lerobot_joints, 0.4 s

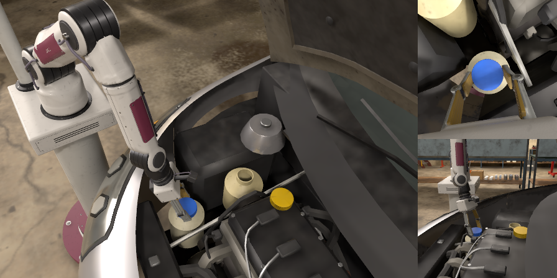R joints 77 48 116 79 14 -126, 200 -478 297, 28 -16 -95, -47 -88 1, 70. Camera -57 -956 1229, 39 54 -75, 83 -55 3
{"j1.pos": 76.9, "j2.pos": 47.7, "j3.pos": 116.5, "j4.pos": 78.9, "j5.pos": 14.2, "j6.pos": -125.8, "grip.pos": 49}

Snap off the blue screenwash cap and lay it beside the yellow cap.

{"j1.pos": 76.9, "j2.pos": 46.9, "j3.pos": 116.7, "j4.pos": 76.5, "j5.pos": 14.4, "j6.pos": -123.3, "grip.pos": 41}
